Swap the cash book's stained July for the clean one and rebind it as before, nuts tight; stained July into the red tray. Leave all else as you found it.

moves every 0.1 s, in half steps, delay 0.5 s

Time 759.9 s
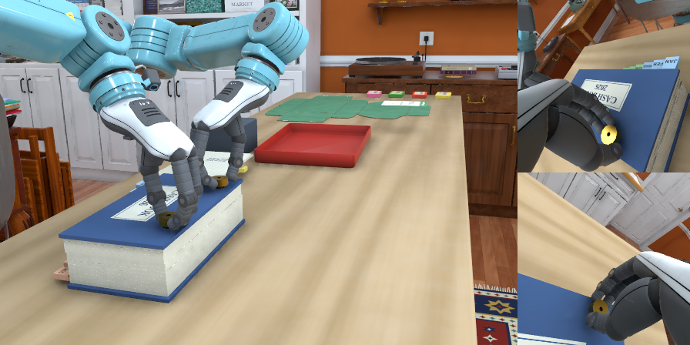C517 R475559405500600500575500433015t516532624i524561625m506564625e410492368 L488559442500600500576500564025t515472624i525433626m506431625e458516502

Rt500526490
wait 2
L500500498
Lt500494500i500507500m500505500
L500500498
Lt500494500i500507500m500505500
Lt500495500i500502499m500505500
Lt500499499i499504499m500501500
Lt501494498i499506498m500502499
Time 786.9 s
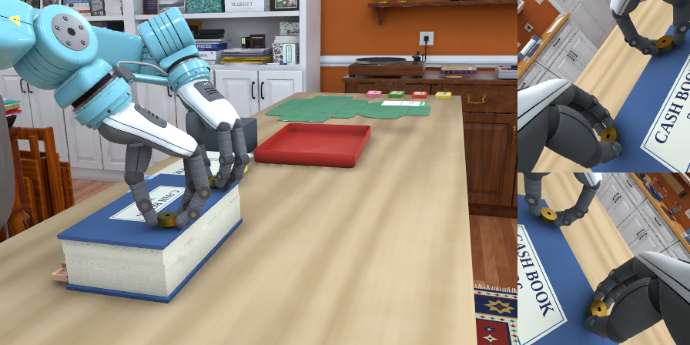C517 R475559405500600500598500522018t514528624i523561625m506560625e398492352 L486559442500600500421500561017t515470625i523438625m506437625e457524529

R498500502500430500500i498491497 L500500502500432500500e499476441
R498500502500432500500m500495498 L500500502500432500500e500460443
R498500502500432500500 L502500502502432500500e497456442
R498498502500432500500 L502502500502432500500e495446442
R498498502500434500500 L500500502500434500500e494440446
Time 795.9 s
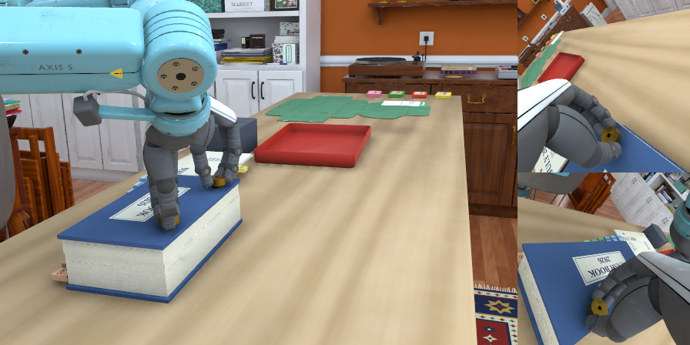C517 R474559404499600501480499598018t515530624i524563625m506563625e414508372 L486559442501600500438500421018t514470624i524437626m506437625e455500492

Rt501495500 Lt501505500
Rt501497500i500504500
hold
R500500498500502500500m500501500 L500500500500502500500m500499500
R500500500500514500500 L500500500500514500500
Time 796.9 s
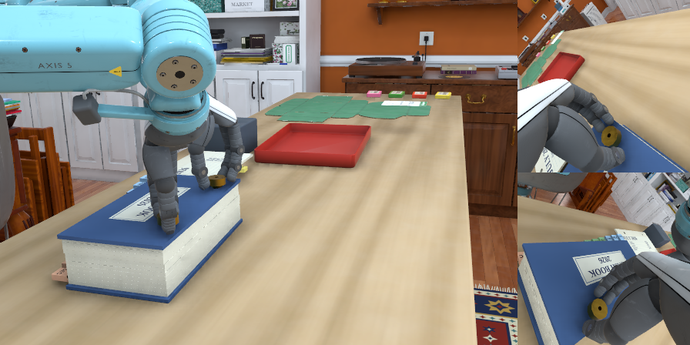C517 R474559404500600500480500598033t515522624i524571625m507570625e413508372 L486559442500600500438500422033t515477624i524429626m506430625e455500492

R500500500502570500500e463472459 L500500500500568500500
R498500502502568500500 L500500502500568500500
R498498500500568500500 L500500502500568500500
R500498500500570500500e485440494 L500500502498568500500e501498562
R500500502502570500500 L500500502498570502500
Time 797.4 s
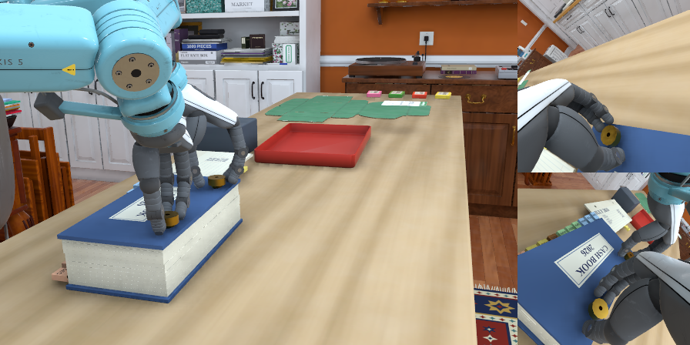C517 R474559404500600499526501597033t515522624i524571625m507571625e404506358 L486559442501600500410501457034t515478624i524429626m506429625e458497503

R498500502502570500500 L500498502500570500500
R498500502500570500500 L500500500500568500500e496500551
R502500500500570500500 L500500500500568500500
R502498500500570500500 L500500502500568500500
R502498502500572498500 L500502502500570500500
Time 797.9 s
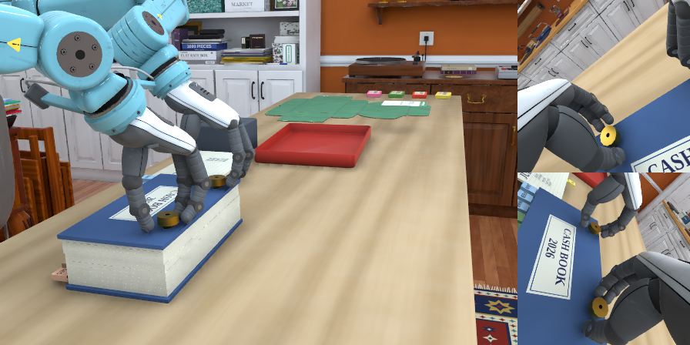C517 R474559404500600499578501562033t515522624i524571625m507571625e397495351 L486559442501600500402501520034t515478624i524429626m506429625e459495519

R502498502500572498500e530490540 L502500502500570500500
R502500502500570500500 L502500500500570500500
R502500500500570500500 L502500500500570500500
R500502500500570500500e532498552 L502500500500570500500
R500500502500568500500 L500500500500570498500
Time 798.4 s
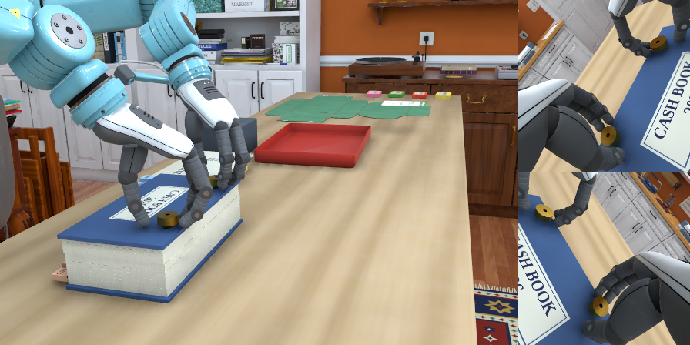C517 R473559404499600499600501510033t515522624i524571625m507571625e399485356 L486558442500600500429500570034t515478624i524429626m506429625e459496532

R500500502500568500500 L498500500500570498500
R500502500500570500500 L500502500500570500500
R500500500498570500500e527510557 L502502498500570500500
R500500502498568500500 L500500498500570498500
R502500502498566500500t500503500i500498500m500498500 L500500500502568498500t500497500i500504500m500503500e498498417
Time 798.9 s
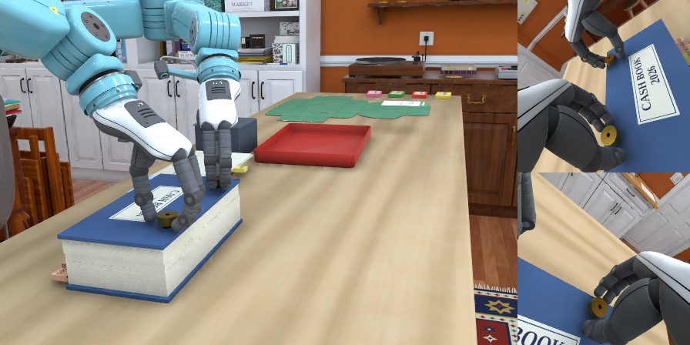C517 R474559405500600500581500442033t515522624i524571625m507571625e407484368 L486559442500600500491500600034t515478624i524429626m506429625e459503532

R500500500500554500500t500508500i500493500m500492500 L500498500502556498500t500491500i500506500m500508500
R500500500500538500500t500501500i500499500m500500501 L500500500502540498500t500492500i500506500m500510500
R500500500500520500500t500506499i500498500m500498500 L502502500500520500500t500495500i500506500m500505500
Rt500503500i500497500m500497500 L502502500500506500500t500499500i500501500m500500499
Rm500495500 Lt500494498i499503499m500502498
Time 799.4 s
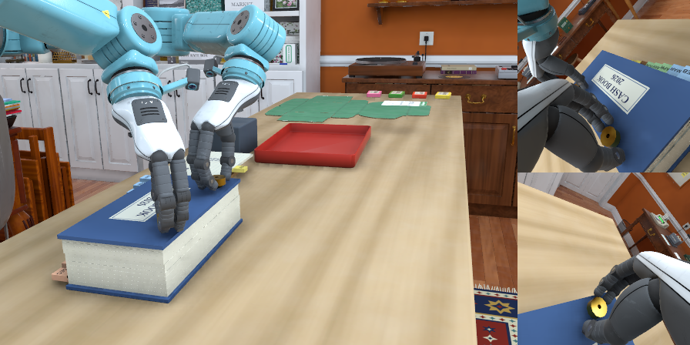C517 R474559405500600500529500404033t515522624i524571625m507571625e415488382 L486559442500600499553501585034t515478624i524429626m506429625e460510518

Rt500503500i500498500m500495500 L500500502t501489497i499505498m500504498
Rm500499499
R500500500500498500500t501509498i499496499m500497498 L500500500500498500500t501490497i499506498m500505498
R500500500500486498500t501512496i499494498m499495497 L500498500500486500500m500505499
R500500500500470498500 L500498500502470500500
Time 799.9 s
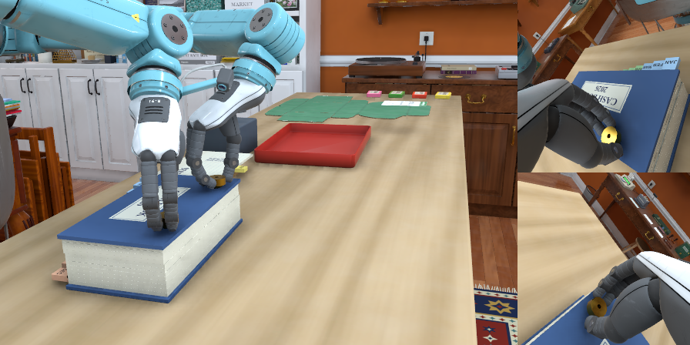C517 R474559405500600500499500400022t515529624i524566625m507566625e418491389 L486559442500600499577501564021t515472625i524436626m506436625e459509505

R500500500500452500500t500512496i499493498m500493498 L500498502502452500500
R500498500500438500500e479474457 L500498502500438500500t502489497m500506498e506492578
R500498500500432500500t500513496 L500498502498432500500
R500498500500430500500 L500498502498430500500t502488497
R500500500500430500500t501514496i499493498m499492497 L500498502500430500500t503486496i499507498m499507497
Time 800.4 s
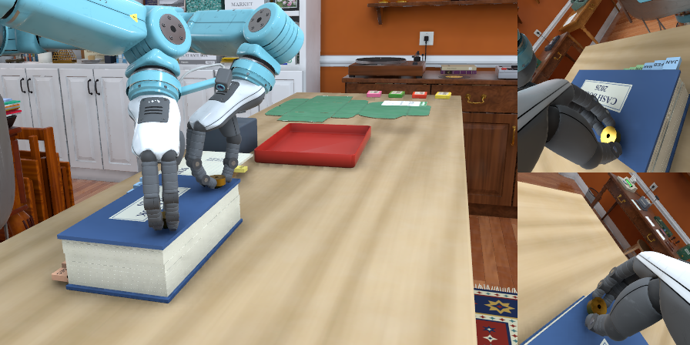C517 R474559405500600500504500400019t516531624i524565625m506564625e417491388 L486559442500600500574500567018t515470624i524437625m506437625e459509507

R500500500500432500500e470486448 L500498502500430500500i499508498e493464548
R500500500502432500500 L500498500498430500500
R498500500502432502500 L498498500498430500500t502486496
R498500500500432502500e466500451 L498498500500430500500
R500500500500430500500 L498498500500432500500
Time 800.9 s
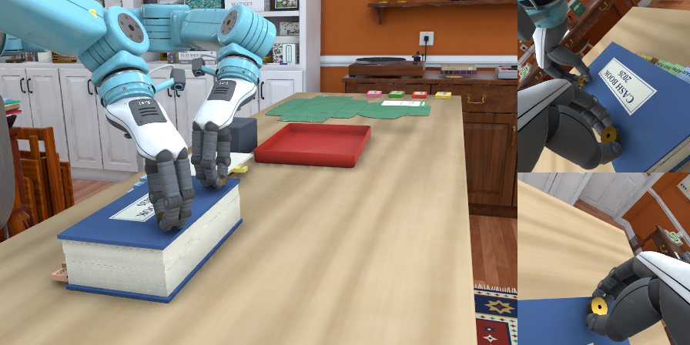C517 R474559405500600499556499417018t516531624i524564625m507564625e412486376 L486559442500600501528499596018t514470624i524436625m507437625e460508525

R498500500500430500500 L498500502500432500500
R498500500500432500500e473506466 L500498500500430500500
R498500502500432500500 L500498500500428500500
R498500500500430502500 L498498500500430498500e502484461
R500500500502430502500 L500498500502432498500t503488497
